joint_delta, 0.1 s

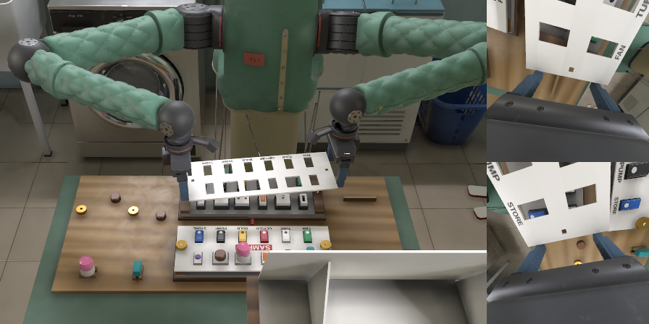R joints 104 51 -94 115 -78 91 -37, 690 -202 113, -1 3 -100, 98 18 0, 91. L joints 121 52 -112 125 107 -80 -11, 616 191 114, 2 -2 -100, -98 -18 -1, 91. Torso joints 516. Base. Camera 1801 -3 1232, -73 -3 -68, -6 100 2

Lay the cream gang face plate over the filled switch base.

R495532486540488473555499 L476475496484492533456499 B500500500
